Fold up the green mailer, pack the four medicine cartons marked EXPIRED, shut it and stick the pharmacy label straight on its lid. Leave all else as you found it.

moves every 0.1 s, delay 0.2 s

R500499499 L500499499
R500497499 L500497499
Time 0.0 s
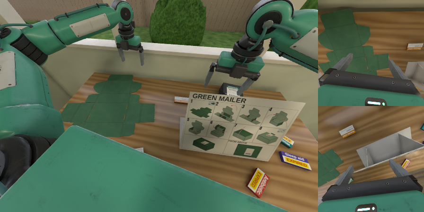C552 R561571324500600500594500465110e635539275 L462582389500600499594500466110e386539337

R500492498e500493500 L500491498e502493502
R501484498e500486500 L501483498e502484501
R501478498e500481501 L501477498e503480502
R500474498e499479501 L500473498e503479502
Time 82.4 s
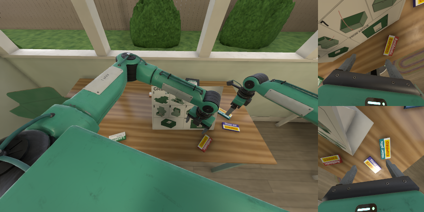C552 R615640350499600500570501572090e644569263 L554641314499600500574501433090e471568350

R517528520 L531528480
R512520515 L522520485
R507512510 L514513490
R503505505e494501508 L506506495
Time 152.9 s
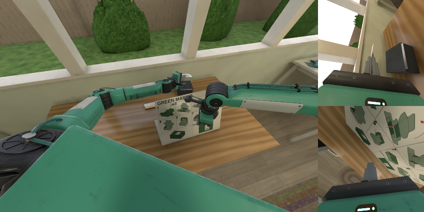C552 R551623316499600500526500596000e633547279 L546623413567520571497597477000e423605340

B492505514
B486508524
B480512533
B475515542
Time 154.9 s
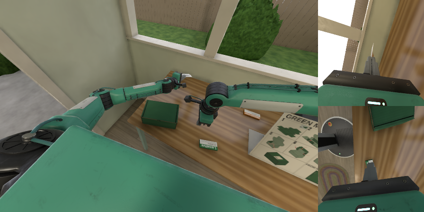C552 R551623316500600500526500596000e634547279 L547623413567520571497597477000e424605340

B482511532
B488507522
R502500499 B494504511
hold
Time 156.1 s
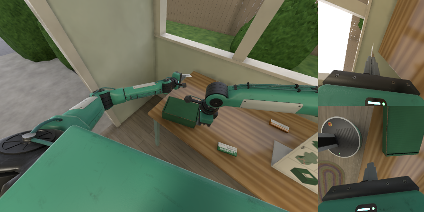C552 R551623316499600500526500596000e633547279 L546623413567520572497597477000e423605340

R517508553500503500500 L484503441499512499500
R517508554500503500500e489506512 L485502441499513499500
R518508554501504500500e485505515 L485502440499513498500
R518508553501504500500 L486502441499513498500
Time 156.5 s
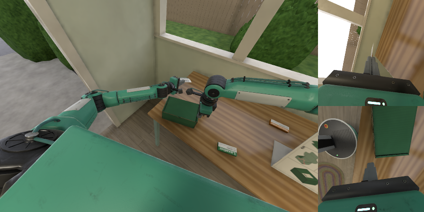C552 R558626334499600500530501595000e630550283 L541625393577520561494597476000e408606335

R518508553501503500500 L486502441499513499500
R518507550501503500500 L486502443499513499500
R511504530 L490507458499509499500
R504501510501501499500 L494511473500506499500
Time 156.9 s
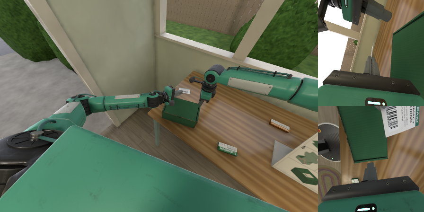C552 R565629355499600500535501594000e625553288 L536625371586519547492597475000e398606329

L497511481500504500500
L497509486500503500500
L498505492
L499501497500501500500
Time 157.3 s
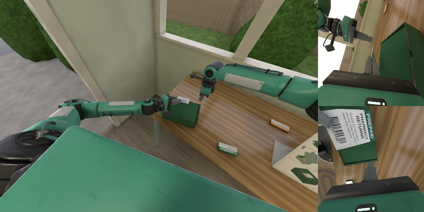C552 R567630363500600500537500593000e622555291 L533629357590519538490596475000e392608324

hold
hold
R483503504e487501511 L500508498
R466507509e473504519 L500515496e502506495
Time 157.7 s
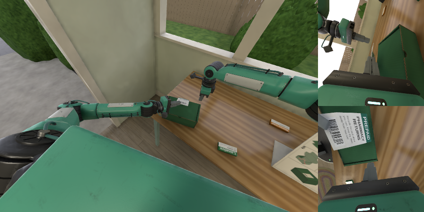C552 R567630363500600500537500593000e622555290 L532630355591519536490596475000e391609322

R458510511e468508522 L498516495498499500500e502507494
R460510510e468510520 L497514494496500501500e501504496
R465512508e470511517 L498514492494500503500
R471514507 L499513493492500504500
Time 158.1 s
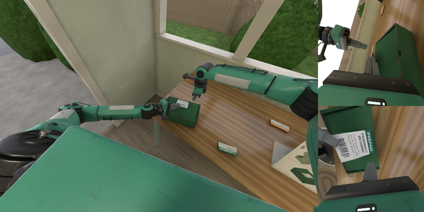C552 R556634367500600500537500593000e613557297 L532636354591519537490596474000e391612320

R484521503 L499513494489500504500
R495526500 L499513495487500505500
R501524499 L500509496492500504500
R501517499 L500502498498500502510
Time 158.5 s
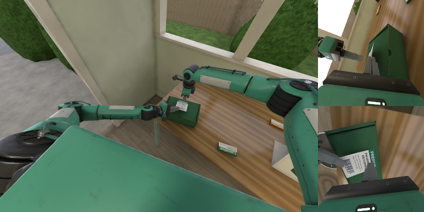C552 R544640370500600500537500593000e602561302 L531642352590528534486591462000e391609323

R500508498 L500499499500500500507
hold
L501499500500500500505
hold
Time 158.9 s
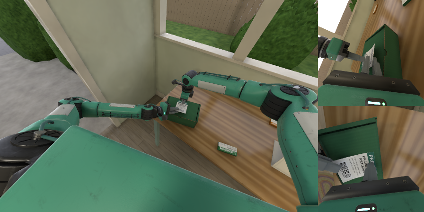C552 R544647371500600501537499593000e601566303 L530644351589533532483588456004e391606326

hold
L498498498
L490494495
R500503498 L480491493499500500508
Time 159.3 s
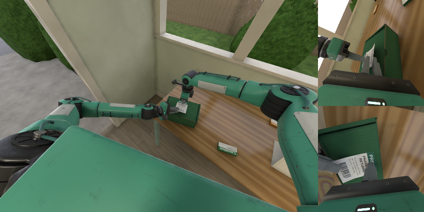C552 R544647371500600501537499593000e601566303 L530644352589533532483588456009e392606326

R500497498 L471489497498500501500
R498490495e502493499 L465489503497500501507
R493491481e507491497 L462488507496500502500
R489498468e509495496 L460487509495500502506
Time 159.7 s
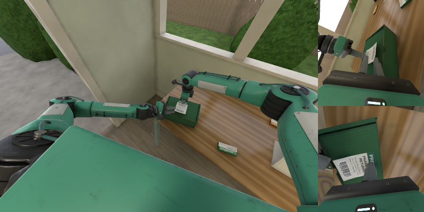C552 R544647371500600500537500593000e601565303 L522641350589534531482587454017e384600323

R493507475 L461487510495501502500
R498512490 L463489510495501502500
R500509499 L478494506
R501503500 L493498502499500500500
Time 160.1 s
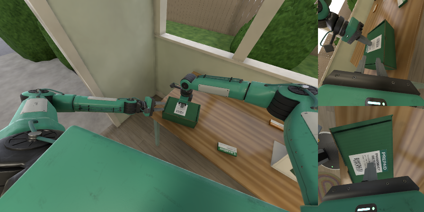C552 R540648362500600501537499593000e605564301 L505637354588539529480583448030e371584320

R501496500
R500490497
R494491481
R489498467
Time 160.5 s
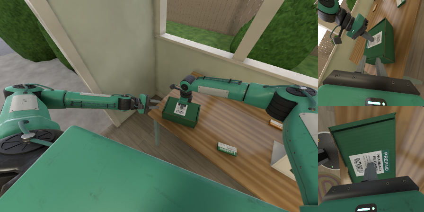C552 R540648361500600500537500593000e605565301 L499636356587540527480581446030e368578319

R492507475e502502499
R497512491
R500509499
R501501500500500500510
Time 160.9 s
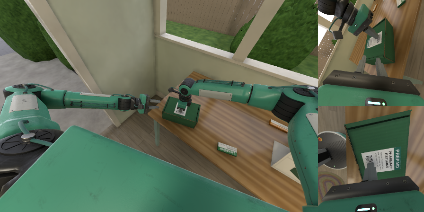C552 R537648352500600500537500593000e607563300 L499635356588540527480581446030e368578319

R505487499500500500506
R512472498500500500509
R525469496
R538476493500500500528e528484483
